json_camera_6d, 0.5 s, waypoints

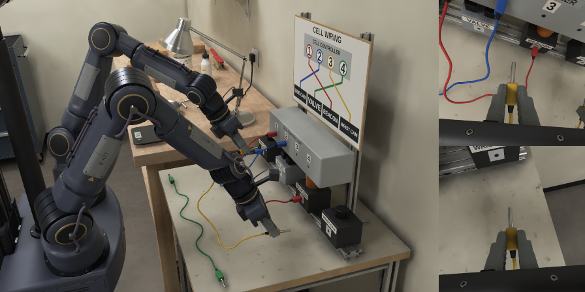R 141 220 1126, 54 74 39, 11 40 -91, 14. L 72 6 1281, 55 73 40, 38 21 -90, 14. Base. Camera 801, -5 -89 -45
{"right": {"position": [0.141, 0.220, 1.126], "rotation": [0.833, -0.537, -0.137, 0.109, 0.402, -0.909], "gripper": 0.014}, "left": {"position": [0.072, 0.006, 1.281], "rotation": [0.741, -0.650, 0.165, 0.383, 0.208, -0.900], "gripper": 0.014}, "base": [0.000, 0.000, 0.000]}

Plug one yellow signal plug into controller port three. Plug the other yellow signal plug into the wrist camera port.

{"right": {"position": [0.218, 0.231, 1.149], "rotation": [0.808, -0.589, -0.015, 0.257, 0.377, -0.890], "gripper": 0.000}, "left": {"position": [0.156, 0.026, 1.273], "rotation": [0.787, -0.613, 0.063, 0.246, 0.219, -0.944], "gripper": 0.000}, "base": [0.000, 0.000, 0.000]}
